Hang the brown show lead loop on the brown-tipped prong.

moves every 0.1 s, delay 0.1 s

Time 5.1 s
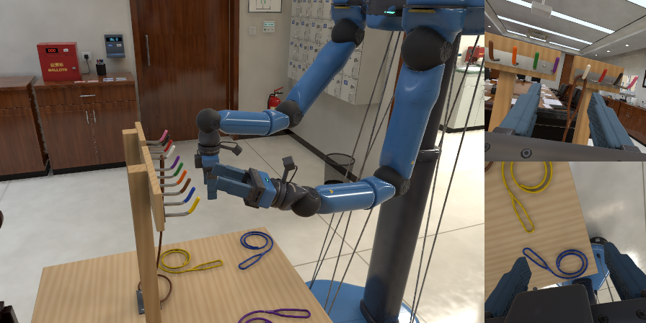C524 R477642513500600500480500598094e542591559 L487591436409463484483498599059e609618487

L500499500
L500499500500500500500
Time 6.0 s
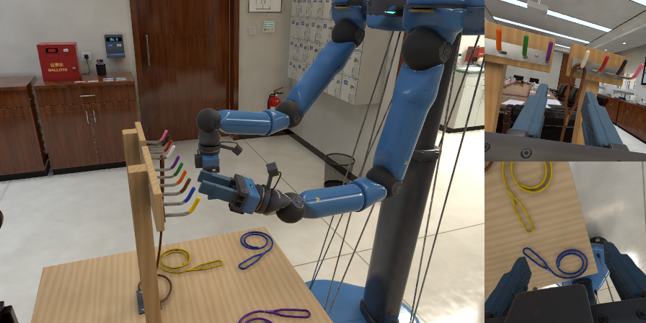C524 R477642513500600500480500598094e542591559 L476596437409462485484500599043e600616483

L466517503
L474513501
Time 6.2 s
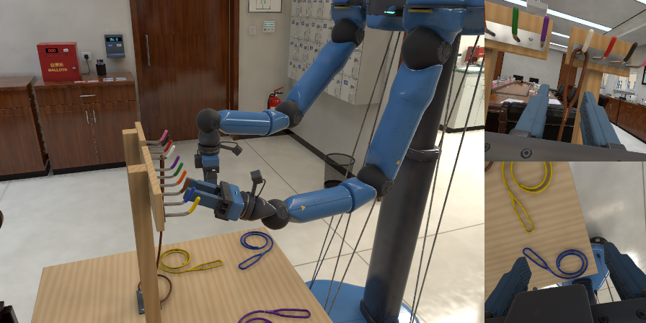C524 R477642513500600500480500598094e542591559 L467601437409462485484500599040e593614480

L479509500
L481505499
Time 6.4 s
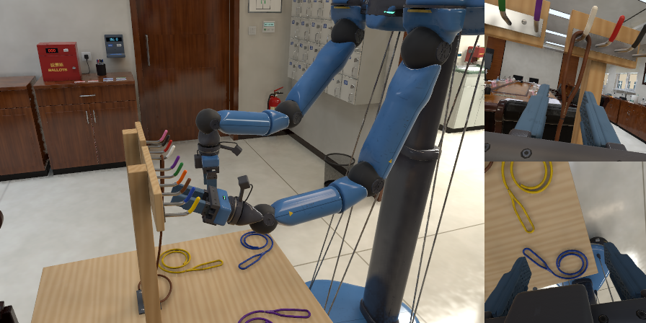C524 R477642513500600500480500598094e542591559 L461604438409462485484500599040e587612478

L482503498
L483502497
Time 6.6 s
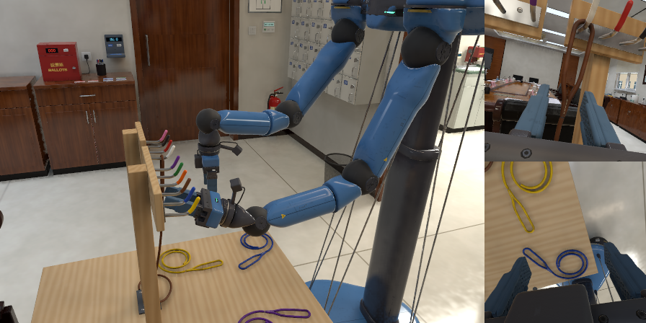C524 R477642513500600500480500598094e542591559 L456605437409462485484500599040e582610477

L488501498
L495500500500499500500
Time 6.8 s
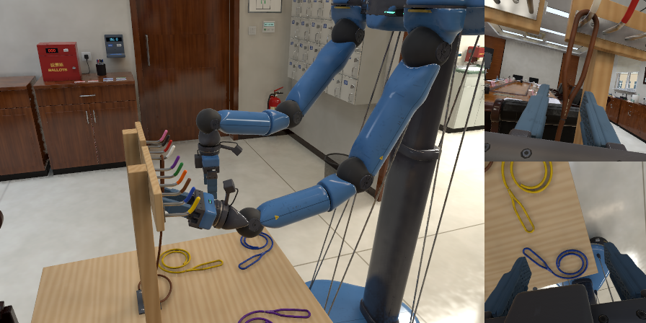C524 R477642513500600500480500598094e542591559 L453606437409462485484500599040e578608475

hold
L501499500500500500460
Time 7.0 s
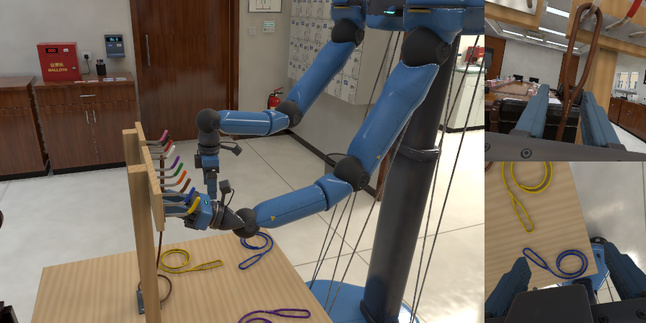C524 R477642513500600500480500598094e542591559 L451606436409462484483500599040e576607475

hold
hold
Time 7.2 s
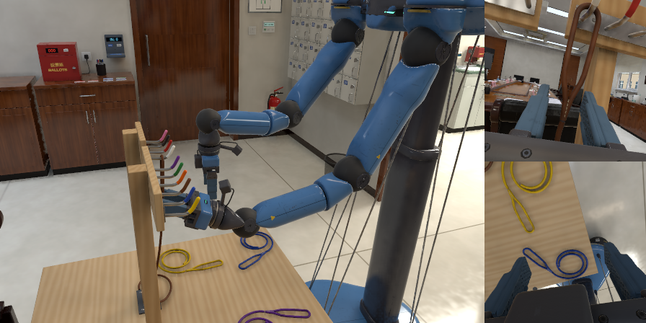C524 R477642513500600500480500598094e542591559 L451606437409462484483500599040e576607475

hold
hold
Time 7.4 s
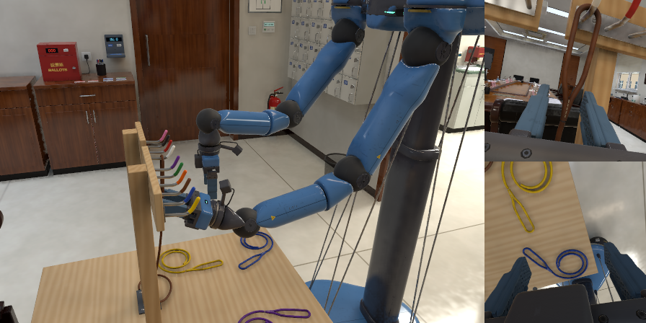C524 R477642513500600500480500598094e542591559 L451606436409462484483500599039e576607475

hold
hold
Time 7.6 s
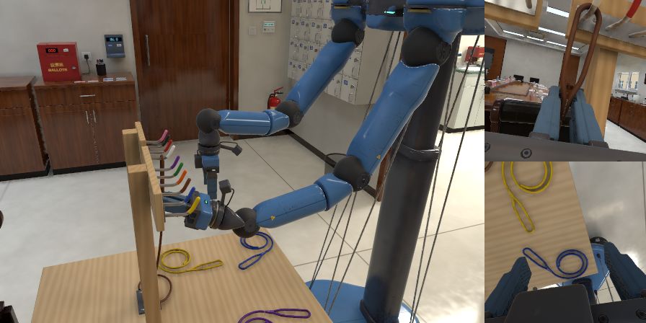C524 R477642513500600500480500598094e542591559 L451606436409462484483500599015e576607475

hold
hold
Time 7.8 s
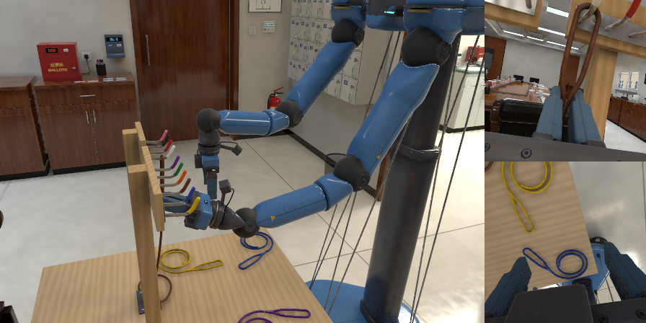C524 R477642513500600500480500598094e542591559 L451606436409462484483500599014e576607475

hold
hold
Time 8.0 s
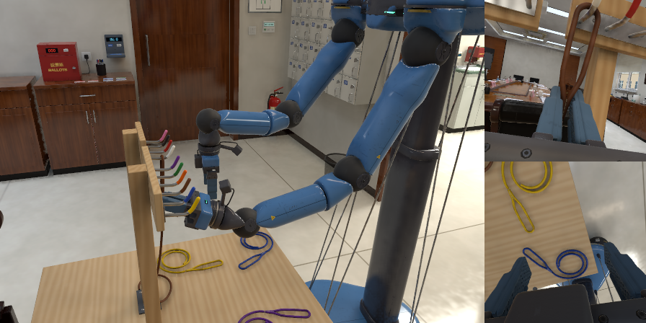C524 R477642513500600500480500598094e542591559 L451606436409462484483500599014e576607475

hold
L500500501
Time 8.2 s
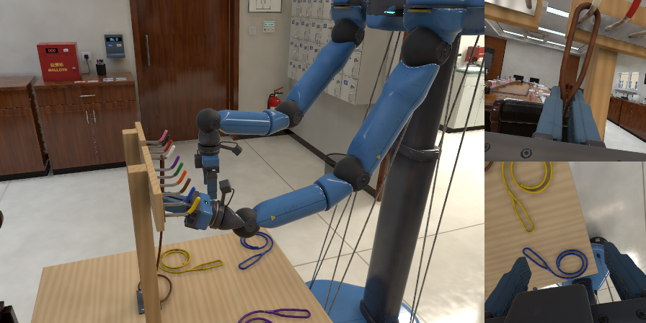C524 R477642513500600500480500598094e542591559 L451606436409462484483500599013e576607475

hold
hold
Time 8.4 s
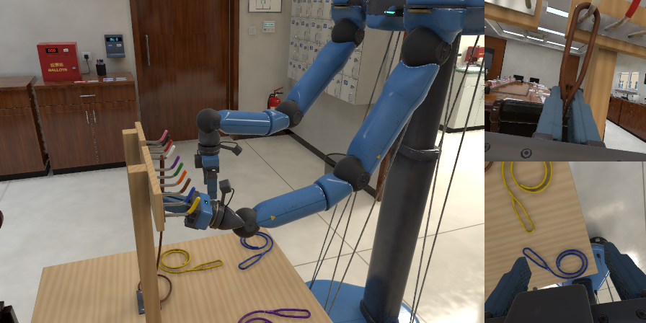C524 R477642513500600500480500598094e542591559 L451606437409462484483500599013e576607475

hold
L503489501
L507478503
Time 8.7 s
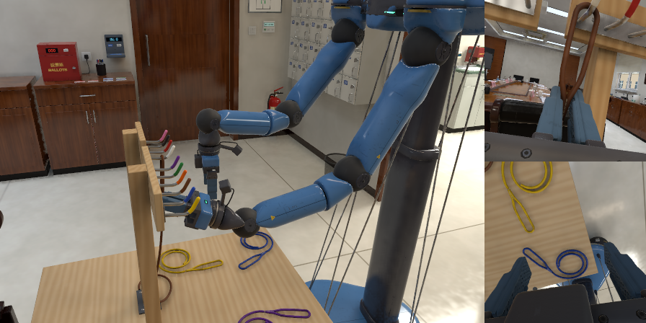C524 R477642513500600500480500598094e542591559 L451606437409462484483500599013e576607475

L513473504
L517473506
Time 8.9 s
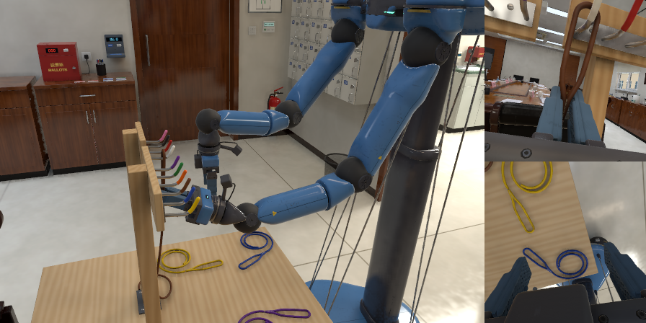C524 R477642513500600500480500598094e542591559 L452602437409462484483500599013e579609476

L523476507
L527480506
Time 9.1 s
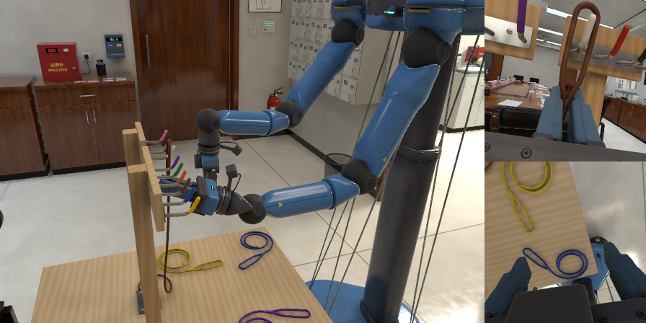C524 R477642513500600500480500598094e542591559 L456596438409462484483500599013e584611478

L528484496
L526487484
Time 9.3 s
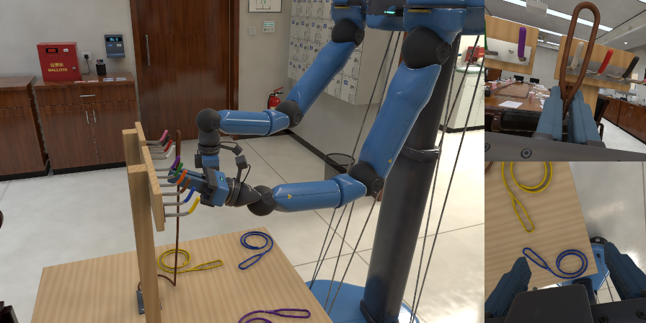C524 R477642513500600500480500598094e542591559 L462591440409463484483500599013e590613480

L523492469
L519497458
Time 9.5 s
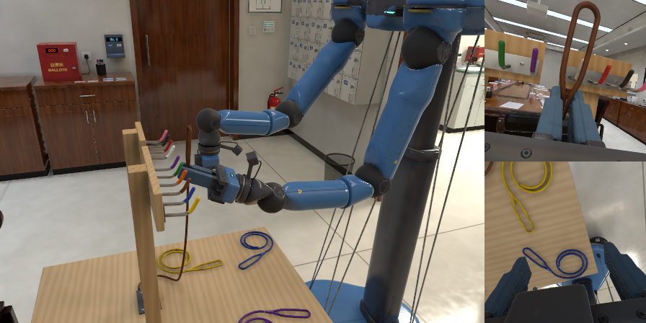C524 R477642513500600500480500598094e542591559 L468588437409462484483500599013e594615480

L517498452500500500500
L516499452
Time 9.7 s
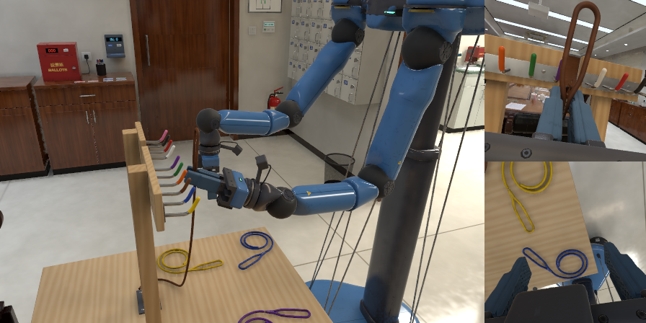C524 R477642513500600500480500598094e542591559 L472588427409462485483500599013e594614478

L514499456
L511499461
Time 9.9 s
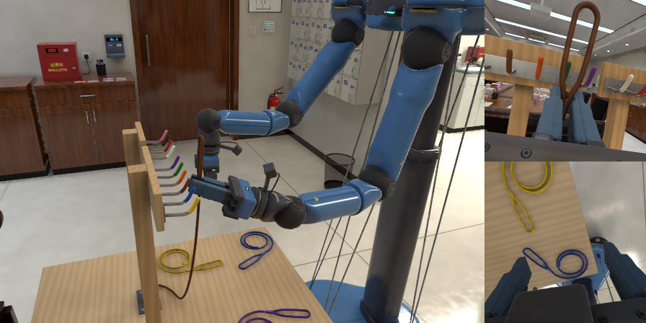C524 R477642513500600500480500598094e542591559 L476588417409462485483500599013e593614474

L507499469
L504499478
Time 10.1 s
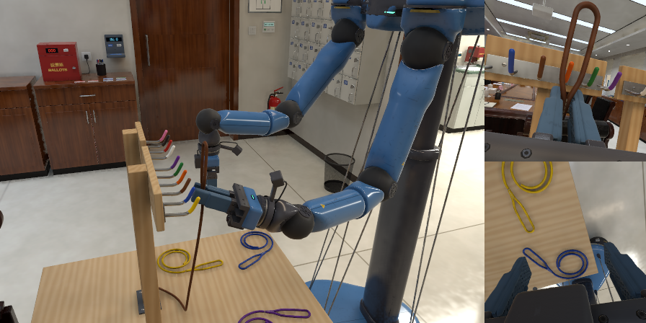C524 R477642513500600500480500598094e542591559 L479587408409462485483500599013e592612470

L501499489
hold
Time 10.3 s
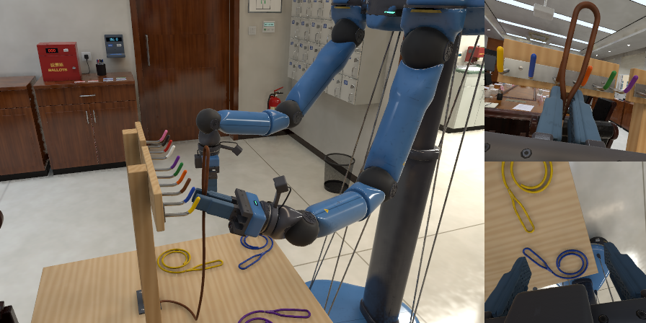C524 R477642513500600500480500598094e542591559 L479587402409462485483500599013e591611467

hold
L501499501
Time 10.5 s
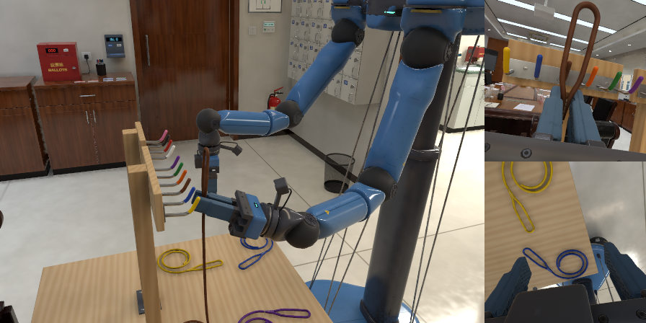C524 R477642513500600500480500598094e542591559 L479587402409462484483500599013e591611466

hold
hold
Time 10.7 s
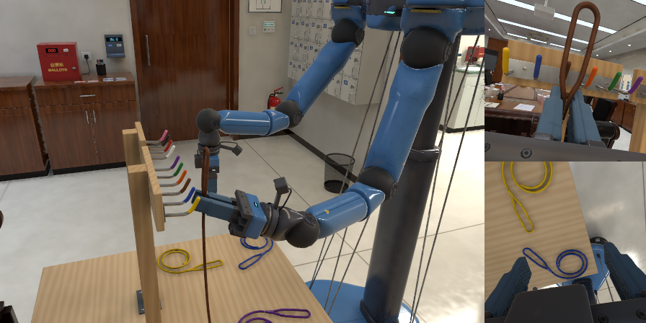C524 R477642513500600500480500598094e542591559 L479587402409462484483500599013e591611466

hold
hold
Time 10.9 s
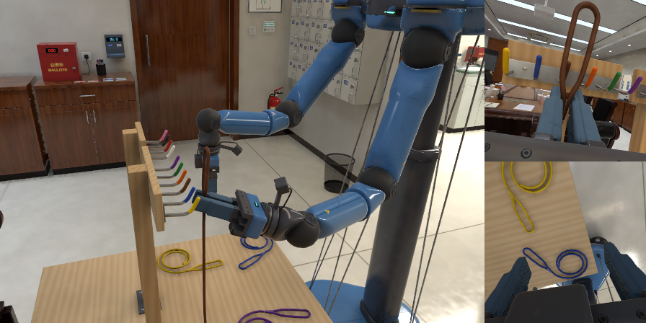C524 R477642513500600500480500598094e542591559 L480587402409462484483500599013e591611466

hold
hold
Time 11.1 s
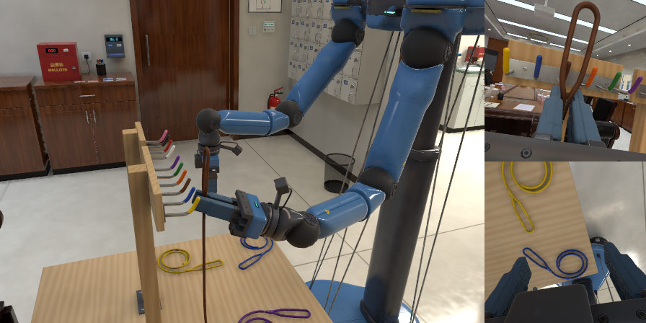C524 R477642513500600500480500598094e542591559 L480587402409462484483500599013e591611466

hold
L499500499
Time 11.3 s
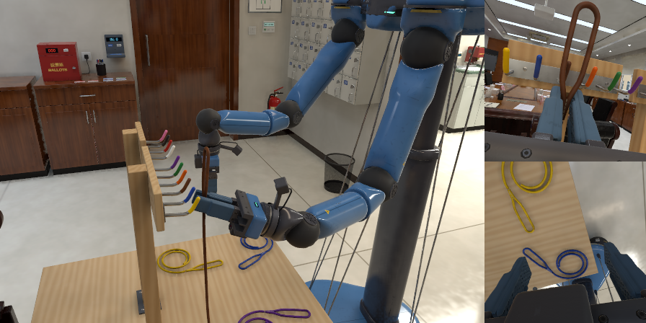C524 R477642513500600500480500598094e542591559 L480587402409462484483500599013e591611466

L493504497
L487508495
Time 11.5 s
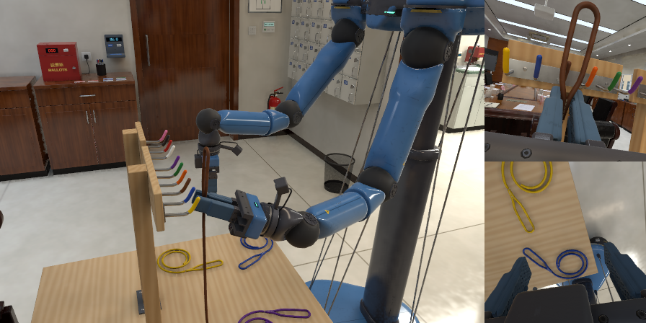C524 R477642513500600500480500598094e542591559 L479587402409462484483500599013e591611466

L484510494500500499500
L483510494
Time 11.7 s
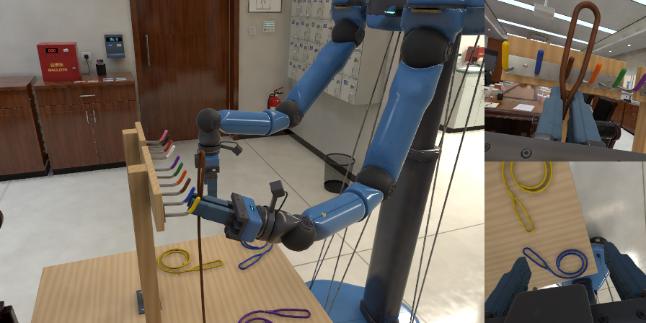C524 R477642513500600500480500598094e542591559 L477589401409462485483500599013e588609465

L484511495
L486513495
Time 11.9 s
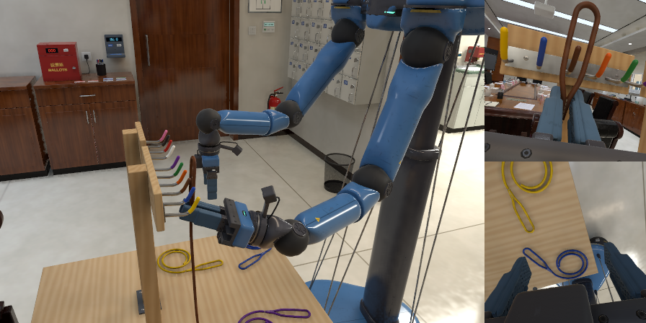C524 R477642513500600500480500598094e542591559 L473591399409463485483500599013e585608462

L489516495
L491519495
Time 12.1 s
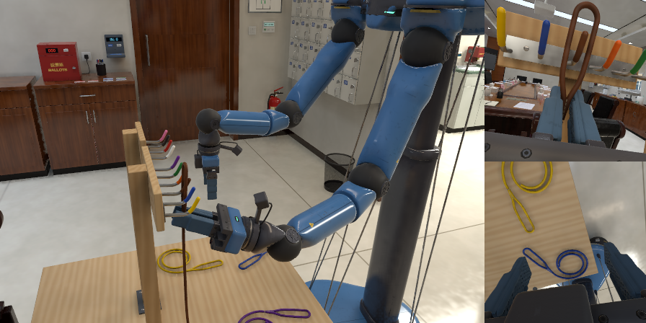C524 R477642513500600500480500598094e542591559 L469594398409463485483500599013e582606460

L494519496
L496516498
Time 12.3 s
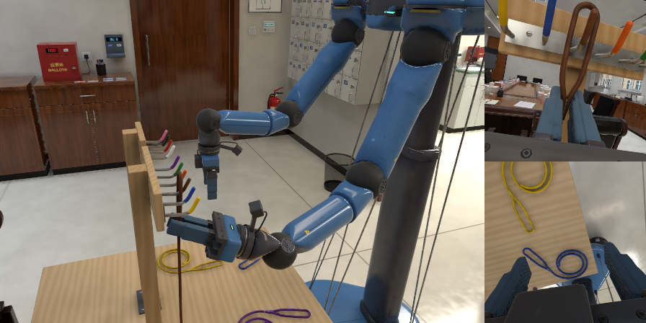C524 R477642513500600500480500598094e542591559 L467599397409463485483500599013e579603458

L498514499
L499512500
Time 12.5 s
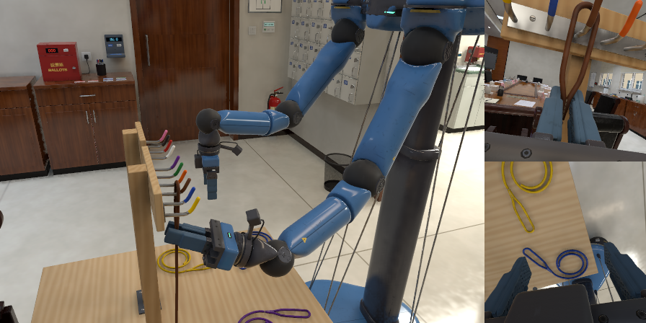C524 R477642513500600500480500598094e542591559 L466602396408463485483500599013e577602456

L500507500
hold
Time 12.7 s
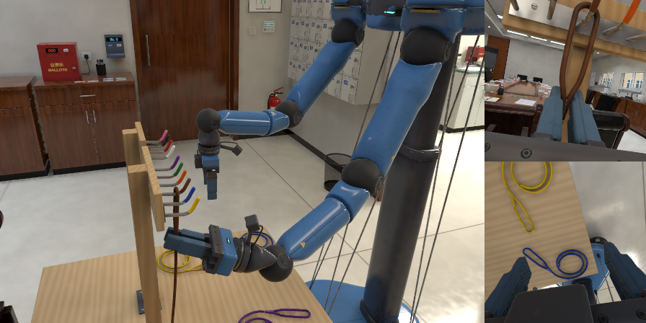C524 R477642513500600500480500598094e542591559 L466605396408463484483500599013e576601455

hold
hold
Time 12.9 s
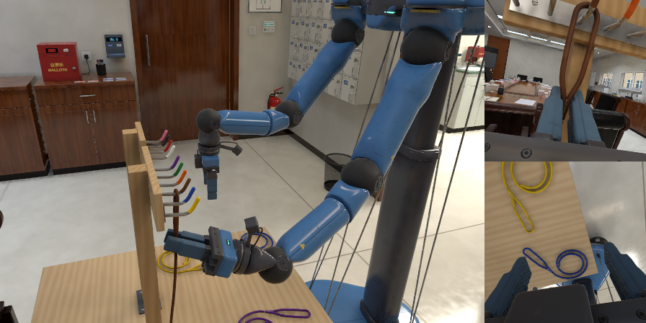C524 R477642513500600500480500598094e542591559 L466606396408463484483500599013e576600455

hold
L500499500500500500534
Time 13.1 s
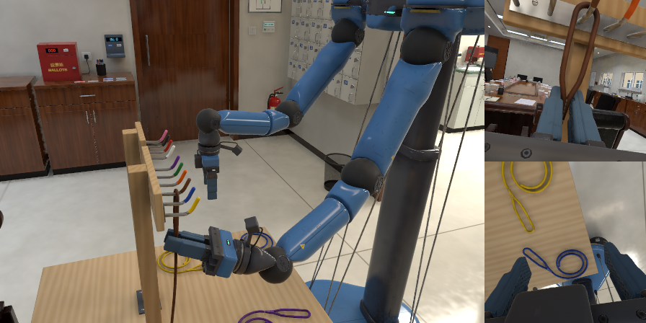C524 R477642513500600500480500598094e542591559 L466606396408463484483500599013e576600455

hold
hold
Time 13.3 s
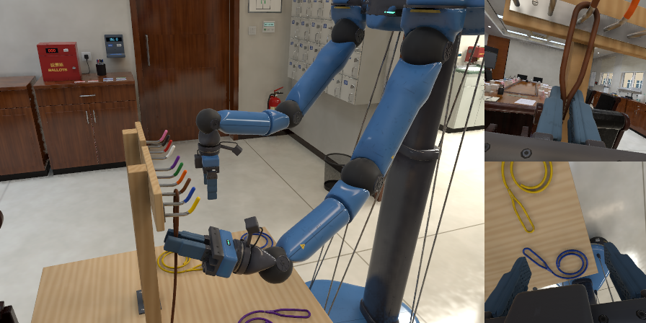C524 R477642513500600500480500598094e542591559 L466606396408463484483500599013e576600455

hold
hold
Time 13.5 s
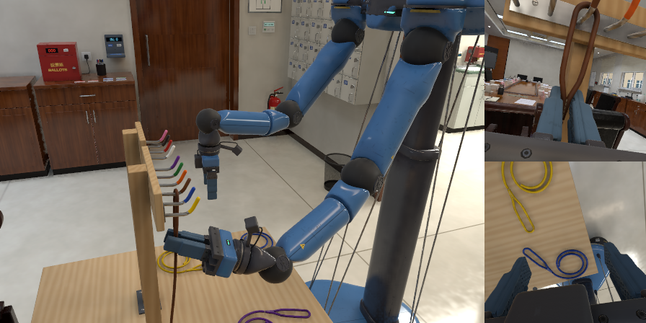C524 R477642513500600500480500598094e542591559 L466606396408463484483500599013e576600455

hold
hold
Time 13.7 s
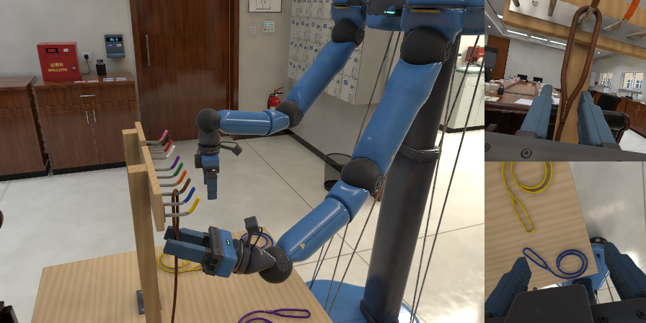C524 R477642513500600500480500598094e542591559 L466606396408463484483500599041e576600455

hold
L506498501
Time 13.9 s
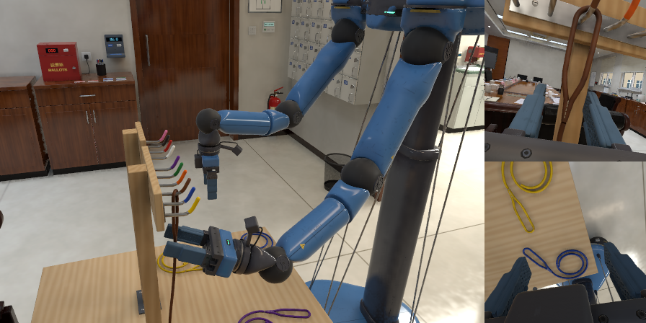C524 R477642513500600500480500598094e542591559 L466606396408463484483500599047e576600455

L515495503
L525490504
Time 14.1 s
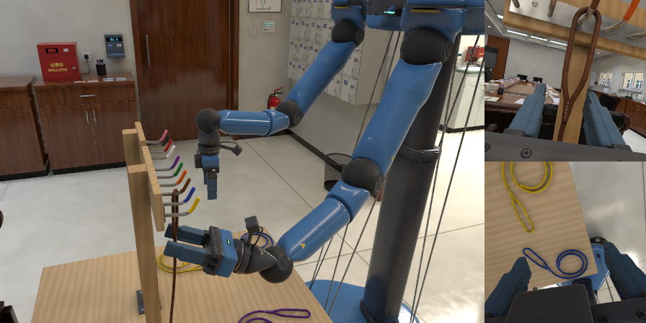C524 R477642513500600500480500598094e542591559 L467606396408463485483500599047e577601456

L534486506
L538485507
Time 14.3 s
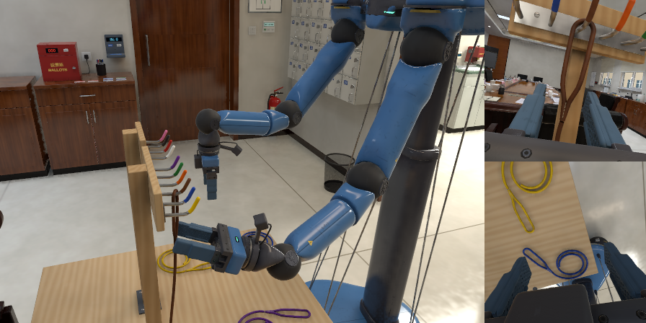C524 R477642513500600500480500598094e542591559 L472604397408463484483500599047e582605459

L536485507
L530487505
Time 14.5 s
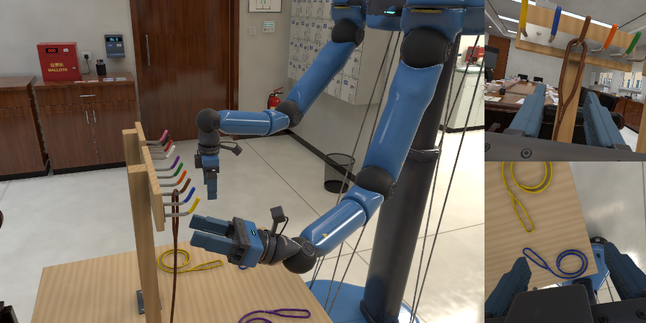C524 R477642513500600500480500598094e542591559 L480601398408463484483500599047e590610464

L521491504
L512495502
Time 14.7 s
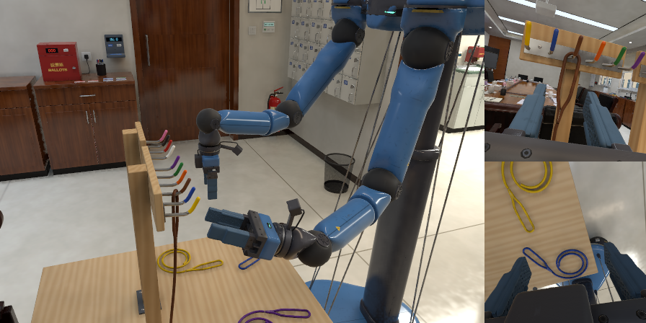C524 R477642513500600500480500598094e542591559 L488598400408463484483500599047e595612468

L505498501
hold
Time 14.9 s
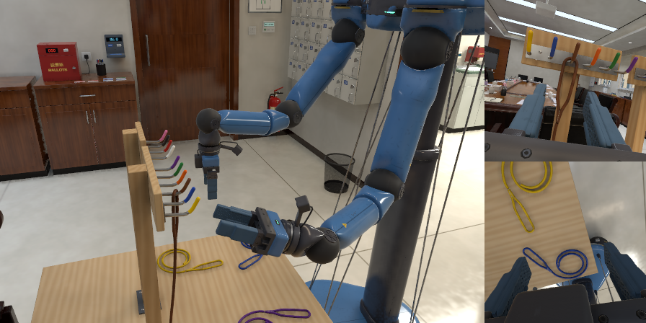C524 R477642513500600500480500598094e542591559 L490596400408463484483500599047e597613469

hold
hold
